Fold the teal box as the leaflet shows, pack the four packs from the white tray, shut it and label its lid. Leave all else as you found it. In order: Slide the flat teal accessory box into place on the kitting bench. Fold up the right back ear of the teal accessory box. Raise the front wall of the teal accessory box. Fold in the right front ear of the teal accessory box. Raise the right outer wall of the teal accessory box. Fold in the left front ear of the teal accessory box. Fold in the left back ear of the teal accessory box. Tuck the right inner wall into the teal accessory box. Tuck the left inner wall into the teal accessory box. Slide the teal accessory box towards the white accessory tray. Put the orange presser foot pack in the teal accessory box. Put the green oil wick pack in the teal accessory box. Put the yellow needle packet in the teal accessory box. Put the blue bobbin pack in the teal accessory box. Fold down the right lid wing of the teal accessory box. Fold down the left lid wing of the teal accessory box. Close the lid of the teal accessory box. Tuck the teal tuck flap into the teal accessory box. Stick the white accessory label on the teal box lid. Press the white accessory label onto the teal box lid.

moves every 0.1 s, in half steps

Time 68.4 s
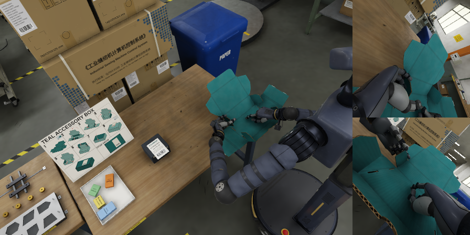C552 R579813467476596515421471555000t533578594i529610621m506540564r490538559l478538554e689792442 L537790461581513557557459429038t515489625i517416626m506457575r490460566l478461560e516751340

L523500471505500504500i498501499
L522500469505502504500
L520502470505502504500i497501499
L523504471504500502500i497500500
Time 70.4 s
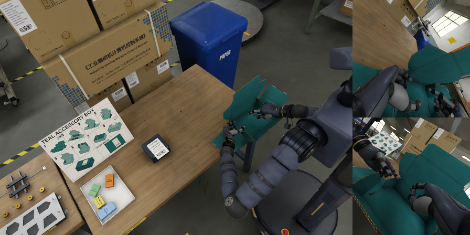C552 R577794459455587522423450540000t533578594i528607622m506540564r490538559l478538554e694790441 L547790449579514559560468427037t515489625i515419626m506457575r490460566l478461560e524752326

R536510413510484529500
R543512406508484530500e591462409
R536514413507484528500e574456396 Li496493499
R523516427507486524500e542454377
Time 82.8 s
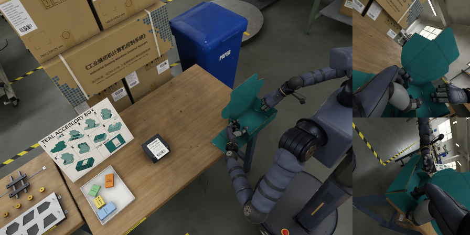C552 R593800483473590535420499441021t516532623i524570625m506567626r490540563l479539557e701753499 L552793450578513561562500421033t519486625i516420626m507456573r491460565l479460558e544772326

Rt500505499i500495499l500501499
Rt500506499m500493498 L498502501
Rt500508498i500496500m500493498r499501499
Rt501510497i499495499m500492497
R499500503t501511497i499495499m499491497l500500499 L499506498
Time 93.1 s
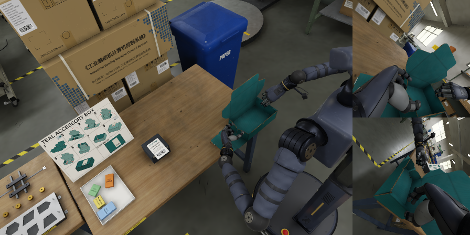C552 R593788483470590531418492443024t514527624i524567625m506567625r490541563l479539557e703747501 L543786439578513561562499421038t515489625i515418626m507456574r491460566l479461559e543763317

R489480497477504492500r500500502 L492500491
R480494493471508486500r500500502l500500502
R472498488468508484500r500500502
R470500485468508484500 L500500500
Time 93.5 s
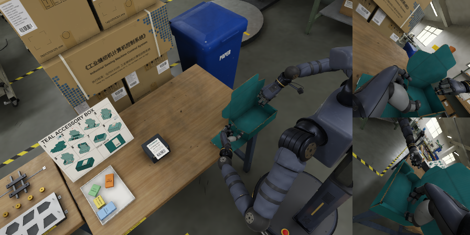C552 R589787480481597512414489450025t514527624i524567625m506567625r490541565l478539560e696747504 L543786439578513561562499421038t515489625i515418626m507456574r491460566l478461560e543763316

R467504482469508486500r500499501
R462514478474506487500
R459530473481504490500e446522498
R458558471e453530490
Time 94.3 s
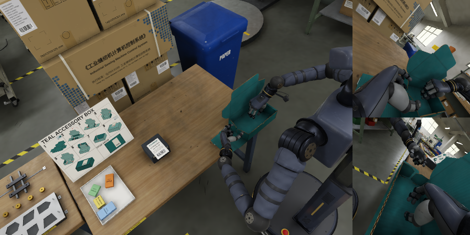C552 R577801471490599495411489455025t514527624i524567625m506567625r490540566l478539560e680757502 L543786439578513561562499421038t515489625i515418626m507456574r491460566l478461560e543763316

hold
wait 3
L499498498
hold
hold
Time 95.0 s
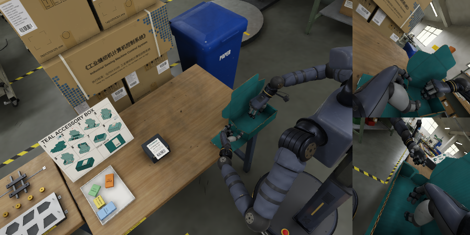C552 R577801471490599495411489455025t514527624i524567625m506567625r490540566l478539560e680757502 L543785438578513561562499421038t515489625i515418626m507456574r491460566l478461560e543763316

hold
Li500498500m500500501
Lt500505501i502492501m499499512
Lt500513501i505486501m498491532
Lt500519499i506481499m499463546
Lt500517498i506486498m501441537
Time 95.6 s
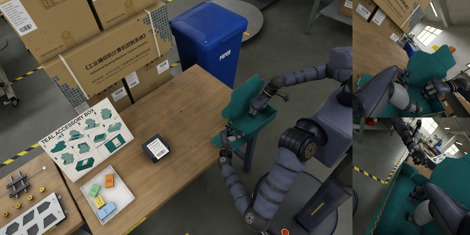C552 R577801471490599495411489455025t514527624i524567625m506567625r490540566l478539560e680757502 L543785438578513561562499421063t515502625i519402626m505446608r491460566l478461560e543763316

Li504492498m502455517
Lm501472502
Lm500489499
hold
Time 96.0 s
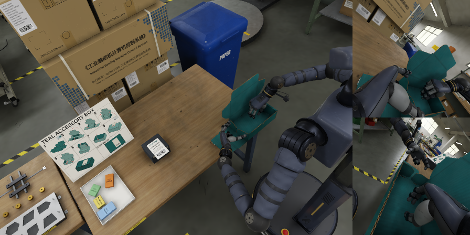C552 R577801471490599495411489455025t514527624i524567625m506567625r490540566l478539560e680757502 L543785438578513561562499421096t515512623i523395624m506396626r491460566l478461560e543763316

hold
hold
hold
R500514500500498500500 L501500474506498515500
R500530500502496499500 L503498450512496530500e549496461
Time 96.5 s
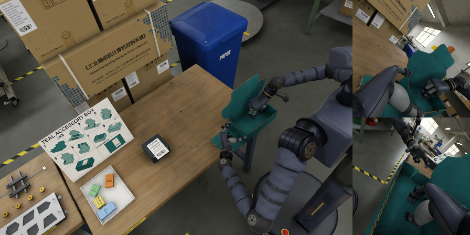C552 R577803471490599495412489454025t514527624i524567625m506567625r490540566l478539560e680757501 L543786435576517562562506422096t515512623i523395624m506394625r491460566l478461560e545763315

R502536499 L505500440514496536500
R500532500 L504500442514498536500
R500522500t501500500 L504504447515498535500
L503506450515498535500
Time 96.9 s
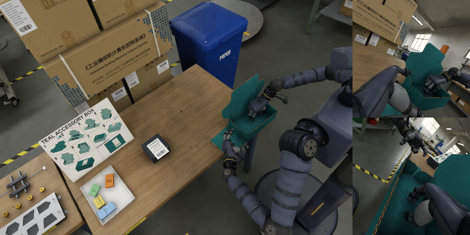C552 R577806471490599496412489454025t515527624i524567625m506567625r490540566l478539560e679758500 L544786422568530567559531425096t515512623i523395625m506394625r491460566l478461560e560763307

L504508454514496533500
Rt500499501 L504508459514496533500
L507510464514498536500e558506492
Rt500499502 L509510467514498536500
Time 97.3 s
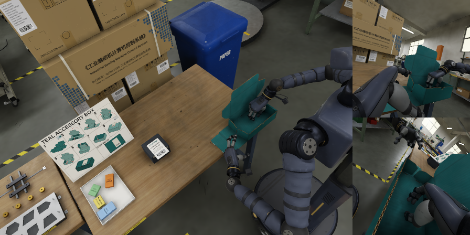C552 R577806471490599497412490454025t515527624i524567625m506567625r490540566l478539560e679758500 L545788413557540572549553431096t515512623i523395625m506394625r491460566l478461560e575765304

L511512471514496533500
L513516474514494533500
L515522478513490532500
Rt500498501 L516528479515488531500
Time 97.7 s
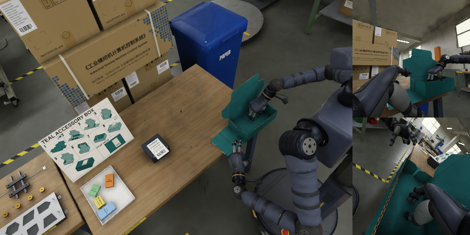C552 R577806471490599497412490453025t515527625i524567625m506567625r490540566l478539560e679758501 L548792407541544580538571441096t515512623i523395625m506394625r491460566l478461560e589767306

L516538479517486530500
L514544480517486530500e560518533
Rt500498500 L511548482517486530500e548518535
L510552485516486532500
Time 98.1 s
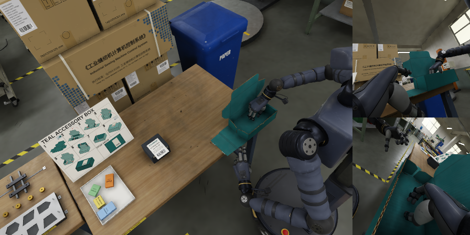C552 R577806471490599497412490453025t515527625i524567625m506567625r490540566l478539560e679758501 L551802403522541589525585454096t515512623i523395625m506394625r491460566l478461560e603771314

L508552491516486532500
L507554496517486530500
L505574509519488526500
L502592524521490520500
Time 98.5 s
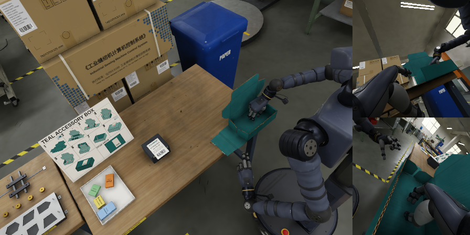C552 R577806471490599497412490453025t515527624i524567625m506567625r490540566l478539560e679758500 L552816403504530595510595470096t515512623i523395625m506394625r491460566l478461560e608778326

L497592543524490518500e454554581
L489578557523490517500
L477550561515494510500
L467524560506498503500
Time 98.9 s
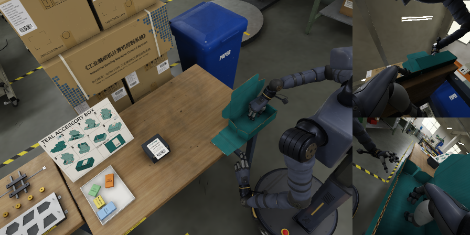C552 R577806471490599497412490453025t515526624i524567625m506567625r490540566l478539560e679758500 L548829415496515599502599485096t515512623i523395625m506394625r491460566l478461560e597789344

Rt500498501 L461512557503500501500
L461506552
L475504533
hold
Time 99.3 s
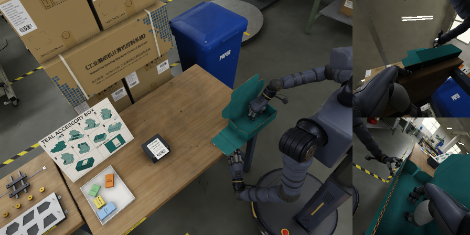C552 R576806471490599497412490453025t515526624i524567625m506567625r490540566l478539560e679758500 L542830424496514599502599486096t515512623i523395625m506394625r491460566l478461560e589792352

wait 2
L498500501
hold
Rt500497501
hold
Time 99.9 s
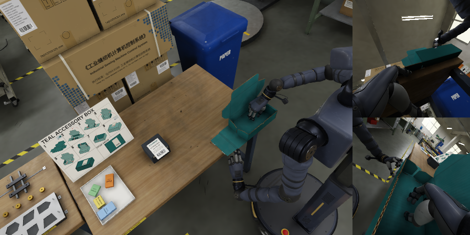C552 R577806471490599497412490453025t515526624i524567625m506567625r490540566l478539560e679758500 L542830424496514599502599486096t515512623i523395625m506394625r491460566l478461560e589792351

L498490501t500486502i500509501m500508500
L498468501503500501500t500482502i500512501m500512500
L498448501501500502500t500484501i500512500m500512500e528492472
L497438502498504501500t500488500i501510500m500512500
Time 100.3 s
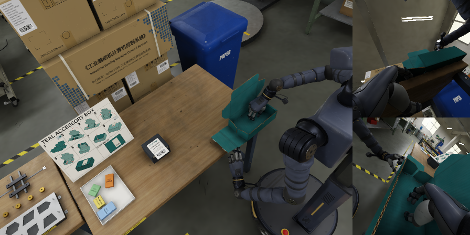C552 R577806471490599497412490453025t515526624i524567625m506567625r490540566l478539560e679758500 L542822424497514599501599486071t515494625i523408625m506408625r491460566l478461560e593791348

L494434501494508501500t500489500i501511500m500512500
L491430500491514500500i500511500m500512500
L490428499487520501500t501493500i499500500m500501500
Rt500497502 L489430501482526501500t501479496i499505499m500508498r500499498l501499498e467484443
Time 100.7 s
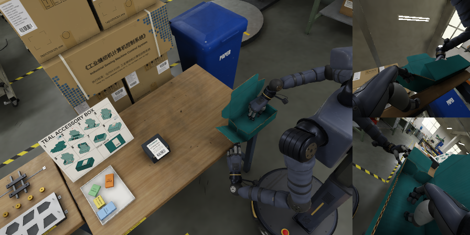C552 R577806471490599497412490453026t515526624i524567625m506567625r490540566l478539560e679758500 L541806423509523597497597477050t515484624i523420626m506418625r491460566l478461560e595788339

L491438505479530503500t503467491i499512498m500514496r500500497l501500497
L489448509481532504500t502472492i500514498m500516496l501500497
Rt500497501 L489456513482532505500t499517503i501495501m500496502r499500502l500500502
L488460519482532505500i502487502r499500502l500500502
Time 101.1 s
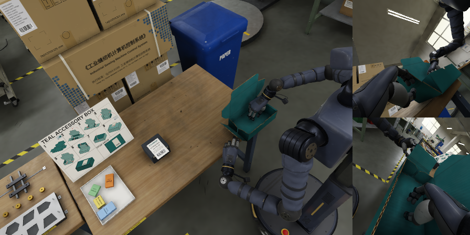C552 R576806471490599497412490453026t515526625i524567625m506567625r490540566l478539560e679758501 L540796425530537588487593465025t516468622i523429625m506427624r490460565l479461558e581785330

Rt500497500 L488464523484534504500i502485501r500500502
L486466529487534505500i501490500r500500501l500500501
L487468533488534507500
L488470535488536507500
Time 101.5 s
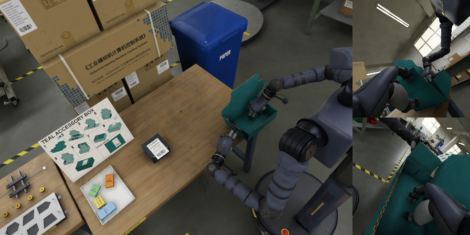C552 R576806471490599497412490453026t515526625i524567625m506567625r490540566l478539560e679758501 L538789430550547573473588461049t515484624i524418625m506422625r490460566l479461560e562783332

L490472538490536506500
L491474540492536507500i500499501e415484553
Rt500498500 L499476542493530508500i500500501e430484551
L515476542488520511500i500501500
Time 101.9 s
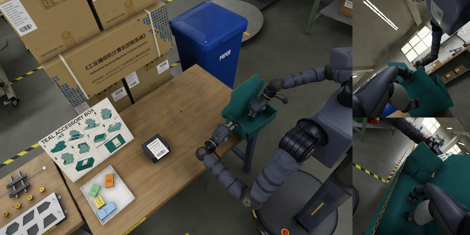C552 R576806471491599497412490453026t515526624i524567625m506567625r490540566l478539560e679758501 L538783438563555556459584464050t515484624i524418626m506422625r490460566l479461560e544780343

L529482539484512516500i500502500
R503522501 L533490534481504523500
Rt500498501 L532500528481500527500i500501500
L526504522481496531500i500501500
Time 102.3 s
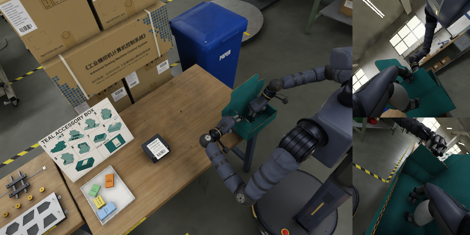C552 R577806471490599497412490453026t515526624i524567625m506567625r490540566l478539560e679758500 L545782444553573544444569454048t515484624i524421626m506422625r490460566l479461560e538777345

L521506516482494533500i499501500
L515508514484492532500
L512510514487492533500i499501500
Rt500498502 L512512514489494536500i500501499
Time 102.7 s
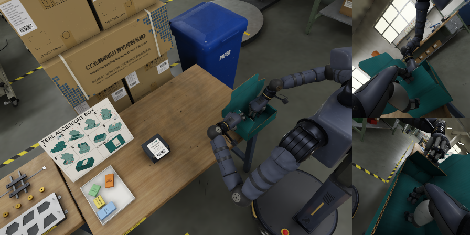C552 R576806471490599497412490453026t515526624i524567625m506567625r490540566l478539560e679758501 L548784446530588537432547444048t515484624i523421626m506422625r490460566l479461560e533773344

L510516513490494535500
L509518511493492536500
Rt499497501 L507524508496492537500
L504528507498494538500
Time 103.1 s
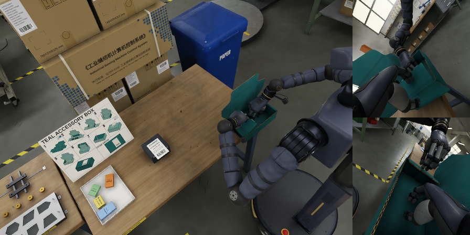C552 R577806471490599497412490453025t515527625i524567625m506567625r490540566l478539560e679758501 L549788448503594534425524439048t515484624i524421625m506422625r490460566l479461560e530770344

L501534506500496537500i500502501
L499540505501496538500
L500546504501496534500
L502548503501498527500
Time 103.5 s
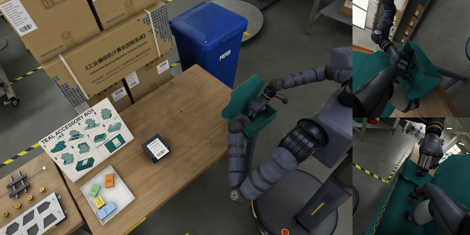C552 R577806471490599497412490454025t515527625i524567625m506567625r490540566l478539560e679758501 L549796448478591534423505437048t515484624i523421626m506422625r490460566l479461560e532771343

Rt499497500 L502540503501500518500
hold
hold
Li501502500
Rt499497501
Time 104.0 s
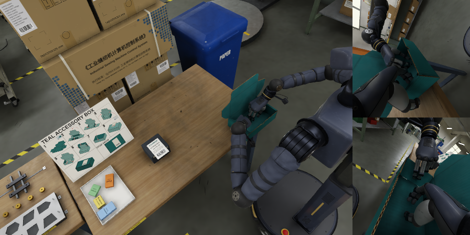C552 R577806471490599497412490454025t515526624i524567625m506567625r490540566l478539560e679758501 L549799448473590535423501437048t515484624i524421626m506422625r490460566l479461560e534773343

L500506507t500495500i500501500m500505500
L509506516
L510504517m500505500
L502504508t500496500m500505500
